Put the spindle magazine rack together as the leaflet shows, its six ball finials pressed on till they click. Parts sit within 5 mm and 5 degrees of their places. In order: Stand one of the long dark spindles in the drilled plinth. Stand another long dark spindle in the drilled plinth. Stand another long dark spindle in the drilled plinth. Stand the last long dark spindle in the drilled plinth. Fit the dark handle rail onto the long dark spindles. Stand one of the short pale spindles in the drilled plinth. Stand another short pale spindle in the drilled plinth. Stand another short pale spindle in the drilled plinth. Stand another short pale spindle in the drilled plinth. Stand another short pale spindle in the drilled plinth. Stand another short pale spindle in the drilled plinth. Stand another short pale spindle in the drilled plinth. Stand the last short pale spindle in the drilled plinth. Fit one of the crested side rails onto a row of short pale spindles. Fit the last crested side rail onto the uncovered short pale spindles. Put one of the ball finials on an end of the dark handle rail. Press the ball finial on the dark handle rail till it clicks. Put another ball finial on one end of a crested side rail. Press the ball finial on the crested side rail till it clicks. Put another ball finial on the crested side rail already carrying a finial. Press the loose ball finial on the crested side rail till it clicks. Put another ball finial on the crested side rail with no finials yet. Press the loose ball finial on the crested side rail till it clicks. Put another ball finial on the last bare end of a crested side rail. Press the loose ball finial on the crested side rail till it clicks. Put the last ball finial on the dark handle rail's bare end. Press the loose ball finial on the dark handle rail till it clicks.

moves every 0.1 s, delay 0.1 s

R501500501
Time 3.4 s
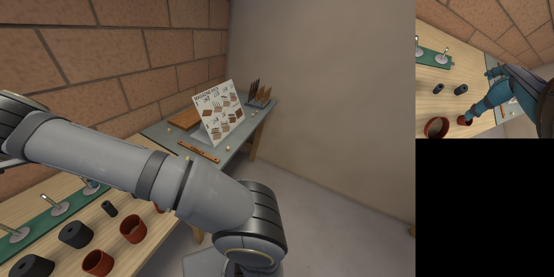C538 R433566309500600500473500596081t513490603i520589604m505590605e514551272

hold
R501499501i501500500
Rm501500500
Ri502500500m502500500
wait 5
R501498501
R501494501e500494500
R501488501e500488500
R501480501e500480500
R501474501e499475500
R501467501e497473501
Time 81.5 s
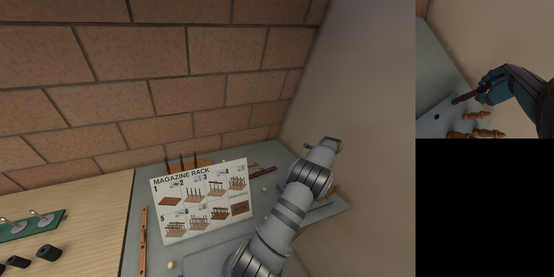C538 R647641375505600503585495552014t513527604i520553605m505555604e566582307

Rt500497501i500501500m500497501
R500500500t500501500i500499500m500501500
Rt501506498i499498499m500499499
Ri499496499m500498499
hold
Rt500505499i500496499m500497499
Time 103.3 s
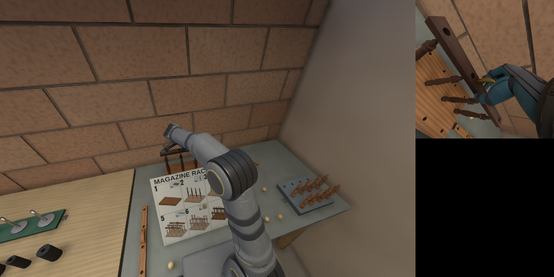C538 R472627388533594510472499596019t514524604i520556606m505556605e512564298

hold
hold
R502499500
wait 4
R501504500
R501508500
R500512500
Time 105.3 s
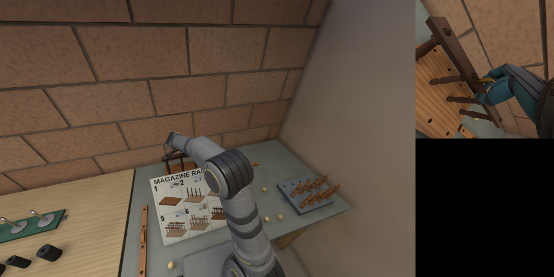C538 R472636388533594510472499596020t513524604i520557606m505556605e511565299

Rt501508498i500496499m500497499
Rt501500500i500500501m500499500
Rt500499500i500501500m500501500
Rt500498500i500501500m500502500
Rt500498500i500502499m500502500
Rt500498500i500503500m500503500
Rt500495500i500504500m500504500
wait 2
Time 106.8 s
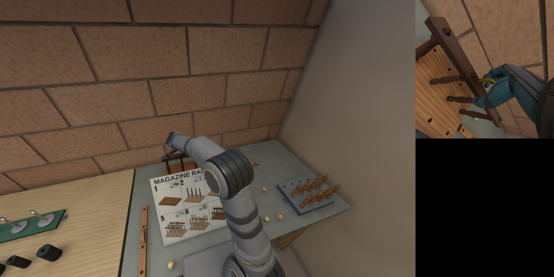C538 R473635388533594510472500596033t513516604i520562606m505562605e511565299

R501461500t500503500i500498500m500498500
R505458500t500505500i500497500
R513457501500500501500t500502500i500498500
R531460503500500503500t500504499i500497499m500498499
R549465505499499505500t500499500i501500500m500499500
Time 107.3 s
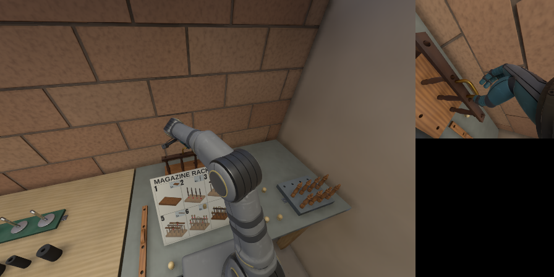C538 R476618389532594510472499596027t513520604i520559605m505560605e515562295

R564472506499500507500
R571478506498500508500i500501500
R574485504498500509500
R576489501498500510500
R576494497499500510500
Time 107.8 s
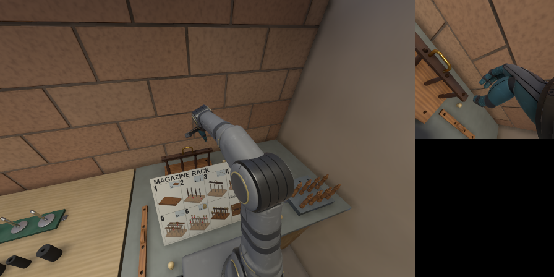C538 R499610390523597508472498596028t513519604i520559605m505559605e523558289

R576497493499500510500
R576501489499500510500
R575503486498499509500
R574506483498499509500
R572508480498499509500
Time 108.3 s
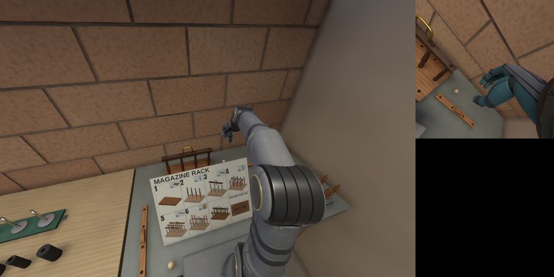C538 R531610386508599506472496596028t513519604i520559605m505559605e531556281

R572509479499500508500
R571511477499500507500
R570513476499500505500
R569514474
R568515473
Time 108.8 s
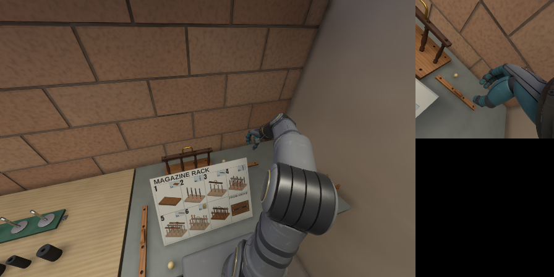C538 R558614376499600505472495596028t513519604i520559605m505559605e535556281

R567516472
R566517471500500500500
R565518469
R564520468
R563521467
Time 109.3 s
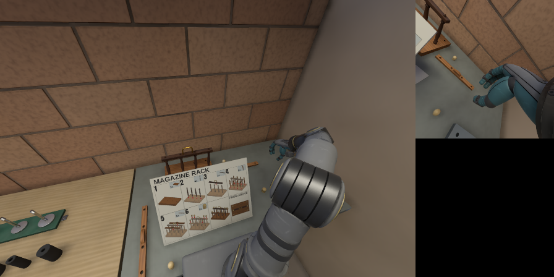C538 R582620366498600505472495596028t513519604i520559605m505559605e540557284

R562524466
R560527466
R555533468
R548538472
R534539481
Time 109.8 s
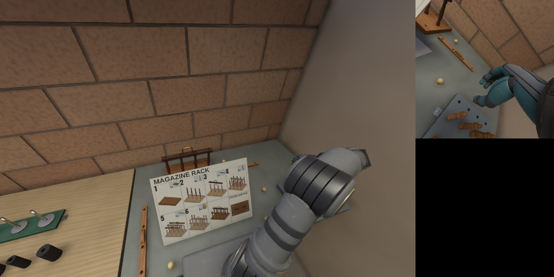C538 R606631353498600505472495596028t513519604i520559605m505559605e550562289

R519536489
R508525496
hold
hold
hold
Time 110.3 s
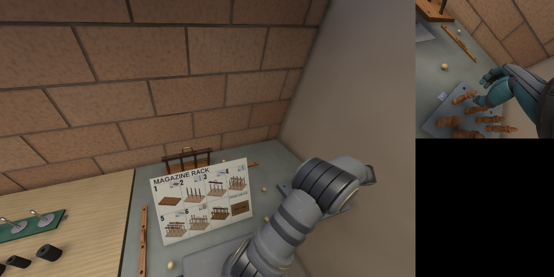C538 R612642349499600505472495596028t513519604i520559605m505559605e558566292

hold
hold
hold
R499499501
R498500501
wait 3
R499510501
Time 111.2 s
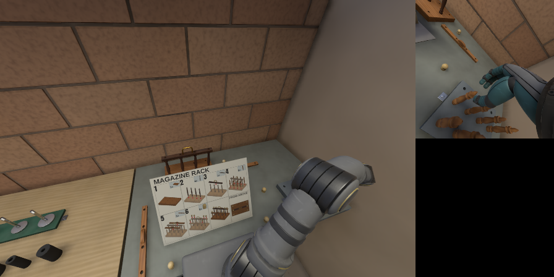C538 R612642349499600505472495596028t513519604i520559605m505559605e557566292

R499521501
R499530501
R499531500t500503500i500498500m500498500
R500524500t500502500i501500500m500499500
R499516500t501506499i500498500m500497499
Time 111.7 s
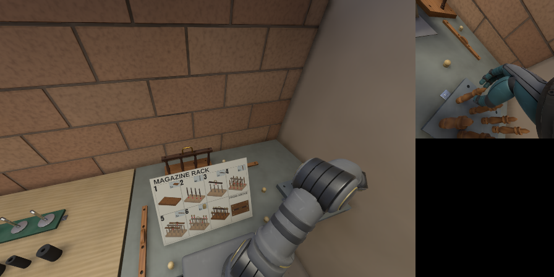C538 R612651349498600505472495596026t513520604i520558605m505559605e560568294

R500508501t500503500i500497500m500497500
Rt500503500i500499500m500499500
Rt500500501i500499500m500499500
Rt500501500i500499500
R499500500t500505498i500497499m500497499
Rt500504500i500496500m500496500
